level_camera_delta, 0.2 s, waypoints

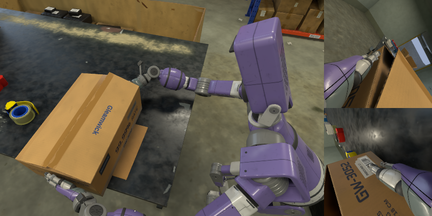R -210 725 712, -55 -29 -78, -58 80 11, 48, tips 69 87 87, 41 141 98, 4 159 95, -25 149 92. L -317 707 318, -10 7 99, 96 -24 11, 26, tips 58 -103 74, 24 -139 101, 6 -150 106, -18 -143 99. Camera 1703, 2 76 65, 100 -2 0

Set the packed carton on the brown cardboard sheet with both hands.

R503492509499499503501t500500500i494505495m504500499r502500501 L504503503497503500496t499500501i500502503m497505504r501499499
